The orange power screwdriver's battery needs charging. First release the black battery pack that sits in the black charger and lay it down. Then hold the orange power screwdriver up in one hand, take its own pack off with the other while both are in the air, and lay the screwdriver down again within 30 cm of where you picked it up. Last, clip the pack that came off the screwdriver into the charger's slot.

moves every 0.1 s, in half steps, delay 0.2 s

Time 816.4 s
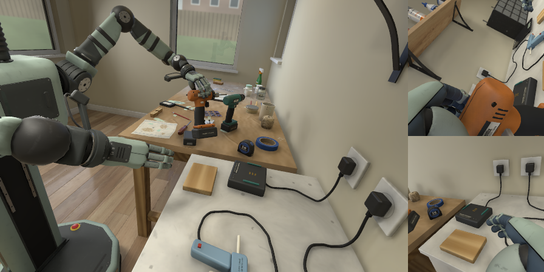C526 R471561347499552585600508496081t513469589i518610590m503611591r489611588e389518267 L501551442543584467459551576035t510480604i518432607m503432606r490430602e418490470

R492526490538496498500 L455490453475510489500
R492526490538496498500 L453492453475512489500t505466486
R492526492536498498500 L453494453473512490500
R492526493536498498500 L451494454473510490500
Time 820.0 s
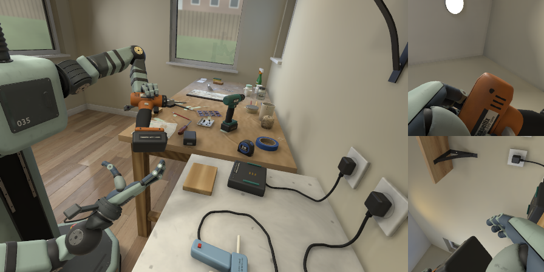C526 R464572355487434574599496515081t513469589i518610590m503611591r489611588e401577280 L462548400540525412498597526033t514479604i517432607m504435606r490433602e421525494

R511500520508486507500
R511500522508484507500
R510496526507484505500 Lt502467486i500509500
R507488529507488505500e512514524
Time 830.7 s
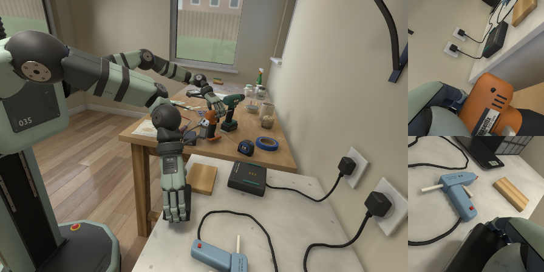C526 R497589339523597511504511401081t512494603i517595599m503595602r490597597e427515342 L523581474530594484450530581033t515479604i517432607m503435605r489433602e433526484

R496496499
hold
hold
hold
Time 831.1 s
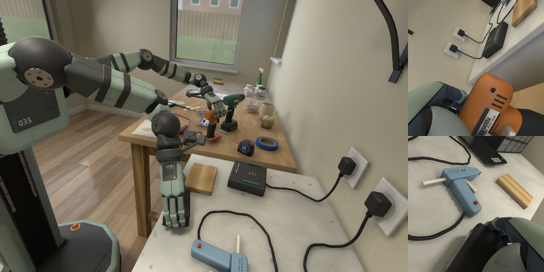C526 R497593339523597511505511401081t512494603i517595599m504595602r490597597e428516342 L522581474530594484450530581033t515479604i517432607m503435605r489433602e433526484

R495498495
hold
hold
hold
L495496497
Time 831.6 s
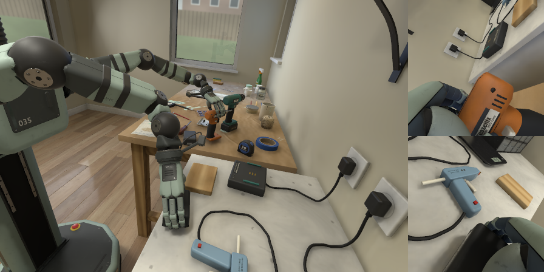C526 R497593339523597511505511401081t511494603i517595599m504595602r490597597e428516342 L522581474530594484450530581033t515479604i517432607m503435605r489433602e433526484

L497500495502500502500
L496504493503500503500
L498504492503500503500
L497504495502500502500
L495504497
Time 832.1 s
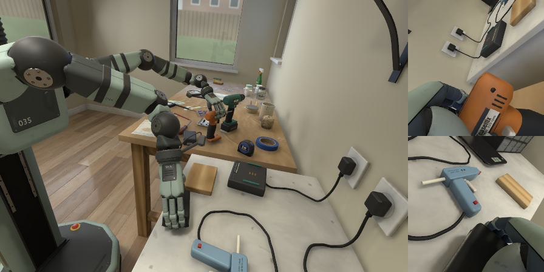C526 R497593339523597511505511401081t511494603i517595599m504595602r490597597e428516342 L523583474529595485449528582033t515479604i517432607m503435605r489433602e434527483

L493504497
L493504497
L495510497
L495492497500500500500
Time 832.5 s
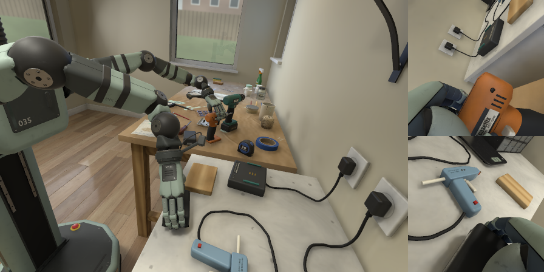C526 R497593339523597511505511401081t511494603i517595599m504595602r490597597e428516342 L523584473528595486449527582032t515479604i517432607m503435605r489433602e435528483

hold
hold
hold
hold
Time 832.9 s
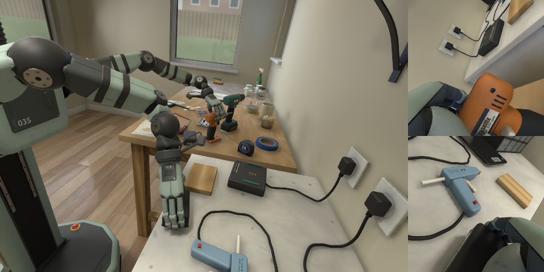C526 R497593339523597511505511401081t511494603i517595599m504595602r490597597e428516342 L523584473528595486449527582032t514479604i517432607m503435605r489433602e435528483

hold
R496500499 L495492497502500500500
R496504499
R495508497
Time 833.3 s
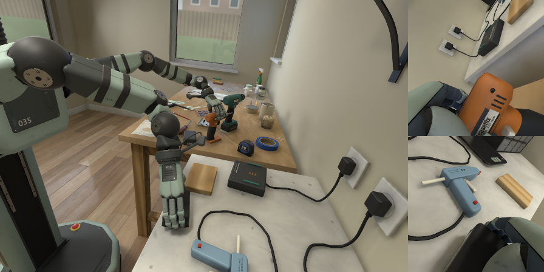C526 R497593339523597511505511401081t511494603i517595599m504595602r490597597e428516342 L523584473528595486449527582032t514479604i517432607m503435605r489433602e435528483

R495508497 L493494495
R495508497i500483504r500497501
R496508499
R496508499
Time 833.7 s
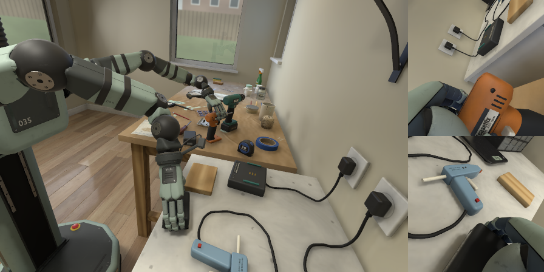C526 R497595339523597511505511401081t511494603i517595599m504595602r490597597e428517342 L523584473528595487449527582032t514479604i517432607m503435605r489433602e435527483

R495508497
R495496497 L493492497498500498500
hold
hold
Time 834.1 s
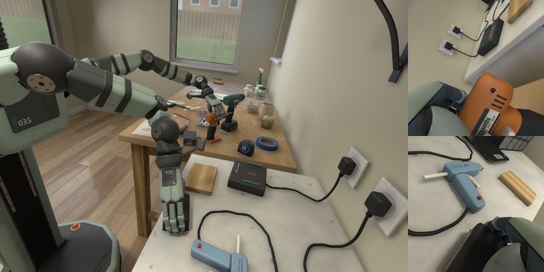C526 R497596339524596512505511401081t511494603i518594599m504595602r490596597e429518342 L523584473528595487449527582032t514479604i517432607m503435605r489433602e435527483

hold
hold
hold
R495498497t501524502i500488504m500491501r500499501 L495498497502500502500t500475491i500509500m501512497r500501500
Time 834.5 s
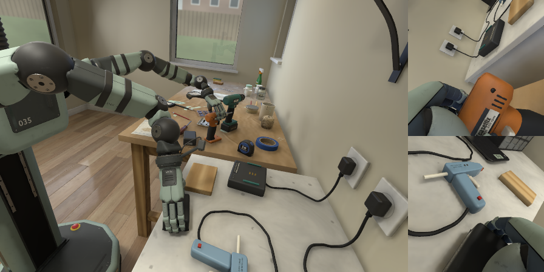C526 R497596339523597512505511401081t511494603i518594599m504595602r490596597e429518342 L523584473529595486449528582033t514479604i517432607m503435605r489433602e435527483

Rt500508502i500496502m500497501 Lt500491498i500503500m501504499
Rt500499500i500501500m500501500r500500499 Lt500501500i500500501m500499500r500499500
Rr500500499 Li500499500
R496498499t500501500i500500499m500500499r500501499 Lr500498500
Rt500502501i500501499 Lt500499500i500499500m500499500r500498500
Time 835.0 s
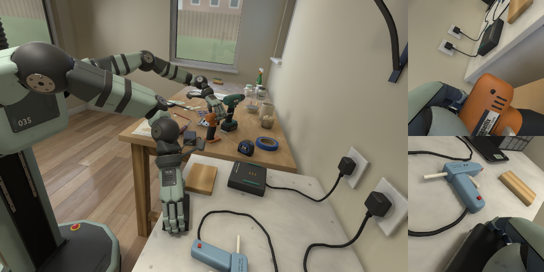C526 R497596339523597511505511401081t511491603i518595599m504597602r490597597e429518342 L523584473528595487449527582036t514481604i517431607m503434606r489433602e435527483

Rt500500501i500503498m500501498r500503498 Lt500501500i500497501m500497500r500496500
Rt500496499i500510494m500505495r500506496 Lt500508500i500490500m500493500r500494500
Rt501492496i500511493m500508493r500510493 Lt499515500i501484497m500493500r500493500
Rt500490494i500509494r500507495 Li501483495r501496500
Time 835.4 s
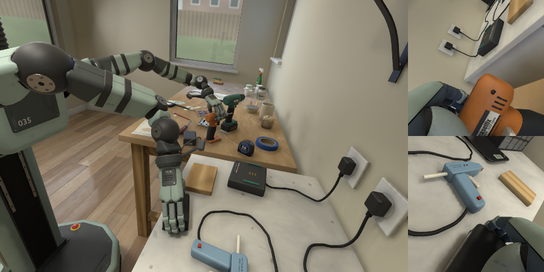C526 R497596339523597511505511401081t511488602i518597598m504599600r490599596e429518342 L523584473528595487449527582040t514482604i517428608m503432606r489430602e435527483

R498496498t501492495m500503498 L495494497t499507500i501491497r501499500
R496474499t498496497i500503499m500501500r500502499 L488470501t499505500i500494497m501496499r501497500
R495448497t500499499m500499501r500501500 L480444500t500504500i500496498m501496500r500496500
R490428490500498500500t501500500i499501500m500498502r500500501 L474428485502502498500t500507500i500490495m500493500r500493500
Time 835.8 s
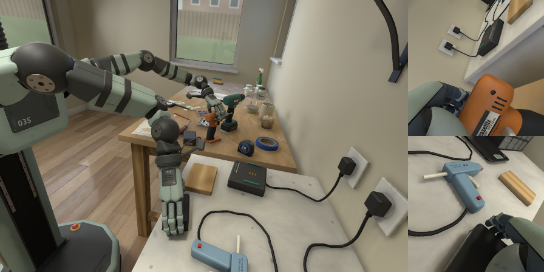C526 R497596339523597511505511401081t512478597i518608591m504607594r490608589e429518342 L523584473528595487449526582065t513496604i518411604m503425606r489424602e435527483

R481422478500494500500i499499500m500497502r500498502 L473428461503502495500t500509500i500489494m500492500r500492500
R465438453500488500500i500498501m500497502r500497502 L480456427507502492500t500510499i500487492m500490500r500491500
R452458431500482500500m500497502r500497502 L488486400508504492500t500510497i500487490m500490498r500490498
R443470418502480500500i500498502r500497502 L494504389508506492500t500510495i500486489m500489496r500489496
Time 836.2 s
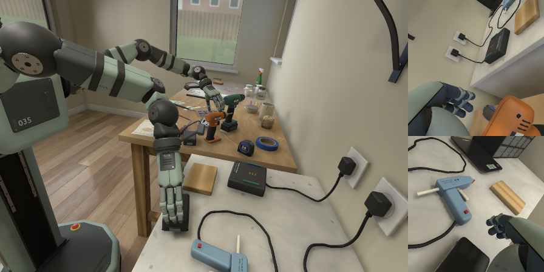C526 R495582337523597511507510401081t513477596i518610590m504605596r490609590e425509340 L519571470530595487450527582079t513504604i517407602m503418605r490417602e430514482

R441474419502478500500i500497502r500497502 L496508388507506492500t500511494m500489494r500489495
R439476421500478500500i500497503r500497502 L494506389506504490500t498511494m500489493r500491495
R439476421500478500500i500497502r500497502 L492506391508504490500t500510493m500489492r500492494
R440476423500478502500i500497502 L490504390508506490500t500508494m500492494r500492494
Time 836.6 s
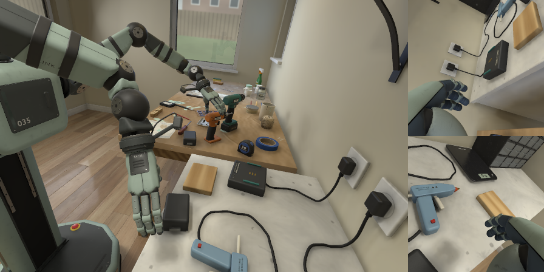C526 R484575321522596515521511403081t513477597i518607592m504602597r490605593e415495319 L518570448535593491455525586080t513517600i517391591m503404602r490404599e431501469

R442478425500480502500i500497502 L489504388508506490500r500493495
R450480431500482500500i500497502 L485504387510506488500
R456484442500484500500i500498502 L479504388511508487500t500501499e501480430
R465486454500488500500 L474502391511508487500
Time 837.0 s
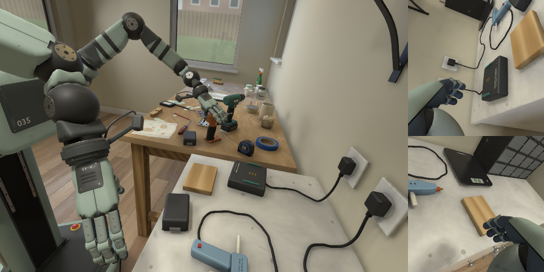C526 R472570305518597518537511408081t513477597i518603595m504602598r490602595e399489301 L516572424541591495459523588080t512527593i517390590m503393594r489394592e433494454

R474488467500492500500 L470502394513508485500
R486494483500494500500 L464502395513510483500
L460500394515510482500
L457500397515510482500
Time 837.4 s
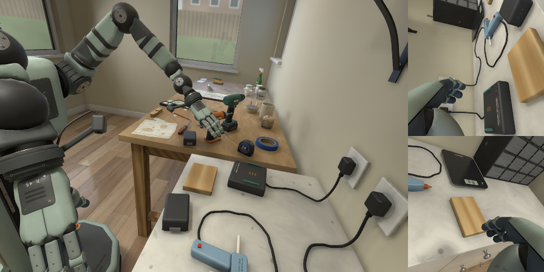C526 R464568295517596520545511412081t513477597i518601597m504602598r490602595e388488290 L511573401550586501467518592080t513528592i517390590m503393593r489392590e431490438

L453500398516510480500
L449498401516510480500
R496498501 L449498401516512480500e470500437
L447500401516512480500e483504463
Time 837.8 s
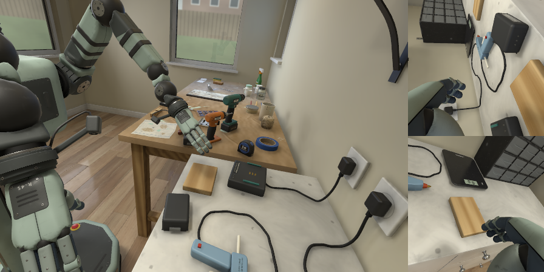C526 R464568294516596521547511412081t513477597i518601597m504602598r490602595e387488289 L503574378562579506476512596080t513528592i517390590m503393593r489392590e425487419

L450500405516510480500i500501500e491508469
L453500410514510480500i500501501e499514469
L457502417513510483500i500502501e508520474
L464512432511506487500i500502502e520528477
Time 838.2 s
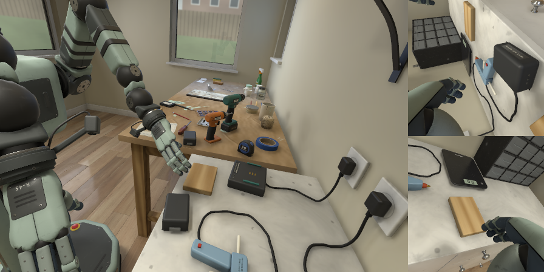C526 R463567294517596521547511412081t513477597i518601597m504602598r490602595e387489289 L492573357573567509485503599080t512528592i517390590m503393593r489392590e419487408

L474524446508504492500e530536479
L485532462e533538482
L492530475e532536489
L495518487e521524495
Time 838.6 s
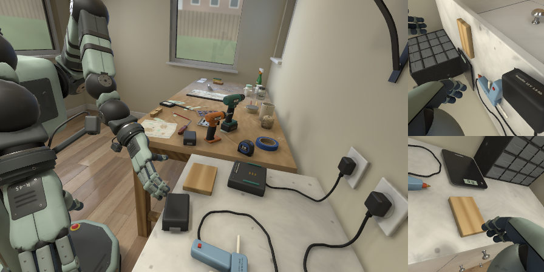C526 R463568294517596521547511412081t513477597i518601597m504602598r490602595e387489289 L485576341580559510490496599080t512529592i517392592m503393593r489392590e423492403

hold
L497498503
hold
L498500502
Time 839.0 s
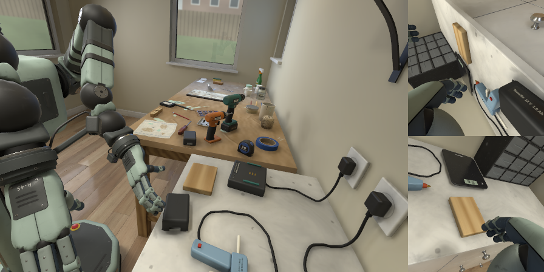C526 R464568294516596521547511412081t513477597i518601597m504602598r490602595e387488289 L484580337580559510490495599080t512529592i517392592m503393593r489392590e427497401

hold
R501498504
R501498506
hold
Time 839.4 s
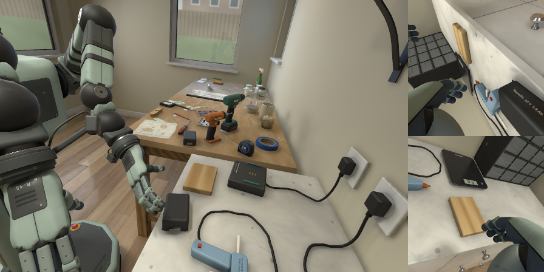C526 R464568294517596521547511412081t513477597i518601597m504602598r490602595e387488289 L484581337580559510490496599080t512529592i517392592m503393593r489392590e427497401

R499498504
hold
hold
L502514502e519518504
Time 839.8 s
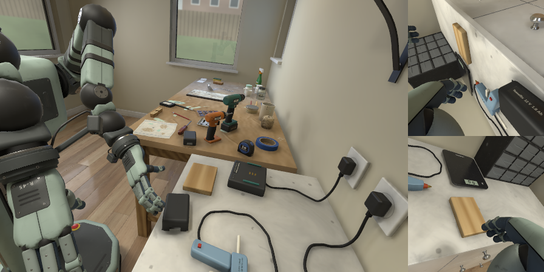C526 R464568294517596521547511412081t513477597i518601597m504602598r490602595e387488290 L484581337580559510490496599080t512529592i517392592m503393593r489392590e427497401

L509530502e537534508
L513542503498500500500e543544511
L515544503e541548509
L513544503e533546503
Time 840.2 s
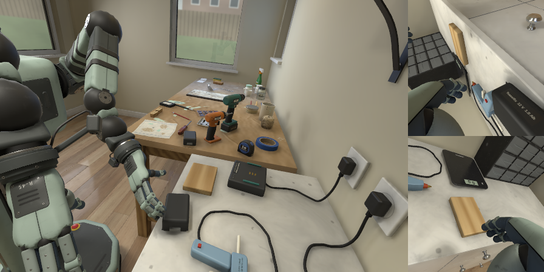C526 R464567294517596521547511412081t513477597i518601597m504602598r490602595e387488290 L485585337580559510491496599080t512529592i517392592m503393593r489392590e431500402

L511542504
L509536502
L506526501498500500500e517530502
L503514503e516522507
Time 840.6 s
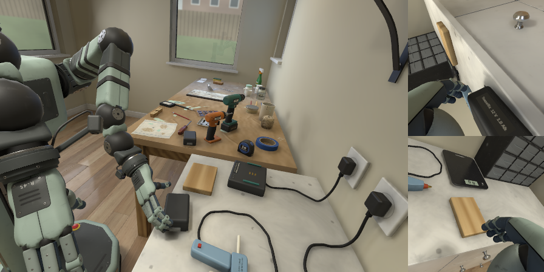C526 R464567294517596521547511412081t513477597i518601597m504602598r490602595e387488290 L488595337580559510490496599080t512529592i517392592m503393593r489392590e438509403

hold
hold
L498498500i500504502m500501501r500502502
Li500507505m500505504r500506504
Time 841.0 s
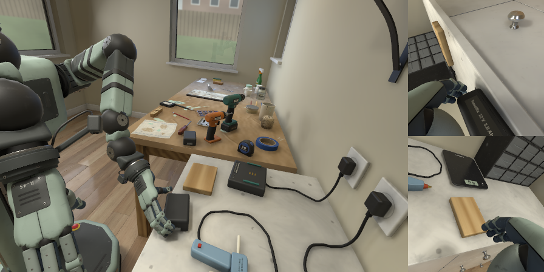C526 R464567295517596521547511412081t513477597i518601597m504602598r490602595e387488290 L489597337580560510490497599080t512529592i517392592m503393593r489392590e440513404

Lt500501500r500506504
Li500504504m500505504r500506504
Li501504503m500505504r500505503
Lt500497502i500502501m500501500
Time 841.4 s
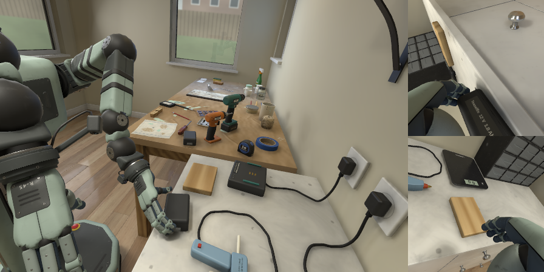C526 R464568294517596521547511412081t513477597i518601597m504602598r490602595e387488290 L489597337580560509490497599080t513529592i517399597m503397597r489397594e440513403

Lt500490506i500506502m500503500
Lt500482510i500511504m500505501
Lt500486507i500508503m500504501r500504503
Lt500495502i500505502m500502501
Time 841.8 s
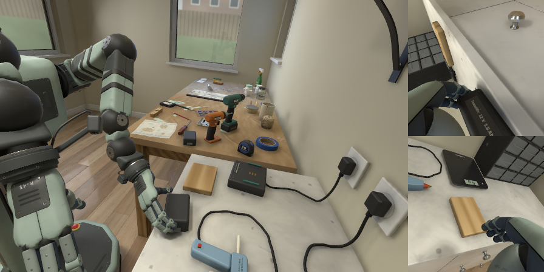C526 R464568294517596521547511412081t513477597i518601597m504602598r490602595e387488290 L489597337580560509490497599080t513524595i517404599m503401599r490401597e440513403

Lt500499500i500501501m500501502r500506504
Lt500498501i500503502m500502502
Lt500495502i500504502m500503502r500504502
Lt500493503i500506503m500505502r500504501
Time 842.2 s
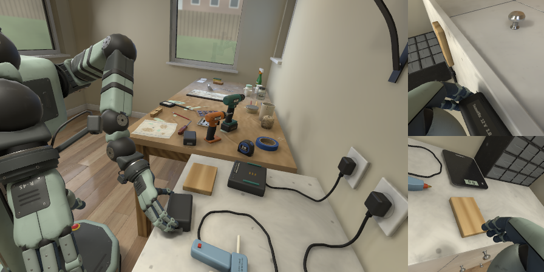C526 R464568294517596521547511412081t513477597i518601597m504602598r490602595e387488290 L489597337580560509490497600080t513515600i518409602m503404601r490407600e440513403

Lt500491503i500508503m500505502r500504501
Lt500489503i500510504m500505503
Lt501486503i500512504m500505502r500504501
Lt501485503i500514504m500505502
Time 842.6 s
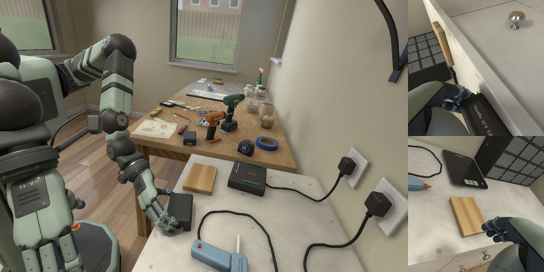C526 R464567294517596521547511412081t513477597i518601597m504602598r490602595e387488290 L489597337580560509490497600080t512513601i518409603m503409603r490410602e440513403

Lt500485503i499516505
Lt500483503i499516505m500505501r500504501
hold
Lt500480503i499519505
hold
Lt500478503m501505500
Lt500476503r501504501
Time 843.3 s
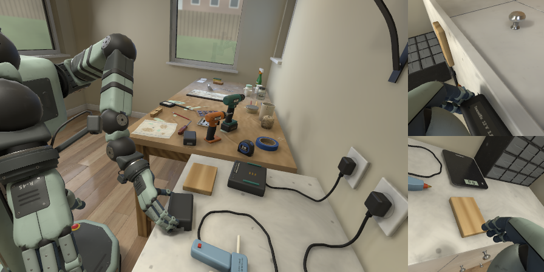C526 R464568294517596521547511412081t513477597i518601597m504602598r490602595e387488290 L489597337580560509491497600080t513513602i518407603m503411605r489411602e440513404

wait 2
Lt500488503i500510504m500502501r500502500
Lt500500499i500499500m500500501r499500500
Lm500499500r500499500
Lt500500499i500499500r500499500
Lt500501500i500499500m500499500r500499500
Lt500501500i500499499m500499500r500498500
Lt500504498i500495496m500495497r500495497
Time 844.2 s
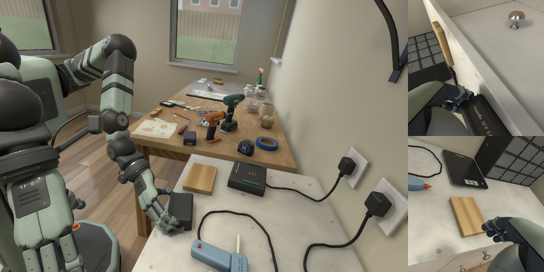C526 R464568294517596521547511412081t513477597i518601597m504602598r490602595e387488290 L489597337580560509490497600080t513515600i517405602m503410605r489410602e440513404

L498498502t500505497i500493495m500493496r500493496
Lt499505497i501493494
Lt500501499i501496497
L500498502t501498501i500502500
L504498501t502497502i500503502
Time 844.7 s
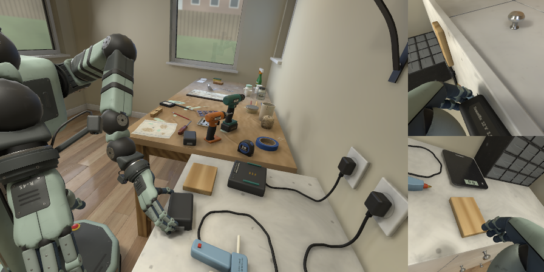C526 R464568294517596521547511412081t513477597i518601597m504602598r490602595e387488290 L489597337580560509490497599080t512520598i517400599m503404601r489403598e440513404

L507498503i500503502
L507498503t499499501i500502501
hold
Lt499499500
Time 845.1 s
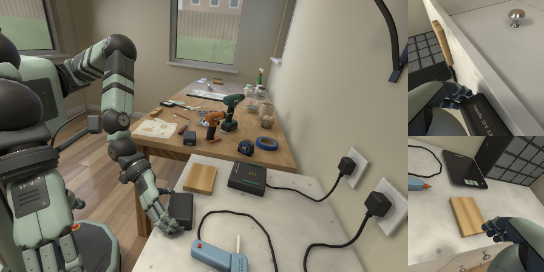C526 R464568294517596521547511412081t513477597i518601597m504602598r490602595e387488290 L490597337580559509490497600080t514519599i518402600m503403601r489402598e440513404

Lt500499500i500503501m500502501r501502501
Lt500497501i500502501m500501500r501505503
Lt500490504i500506503m500503501r500503502
Lt500481505i500510503m500506501r500504502
Lt500475505i500513504m500507502
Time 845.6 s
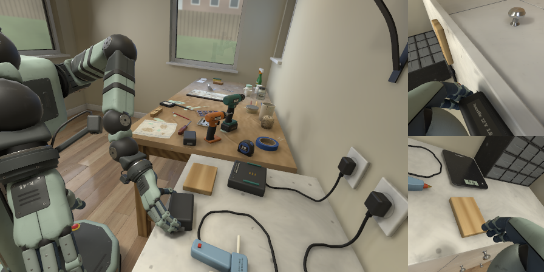C526 R464568294517596521547511412081t513477597i518601597m504602598r490602595e387488290 L491597337580560509490497599080t513517599i518405601m503404601r490404599e440513404

Lt501480504i499512503m500505501
L500500502t501481503i499514504m500505501r500503501
Lt501480503i499515504m500506501r500504501
Li499515504r500504501
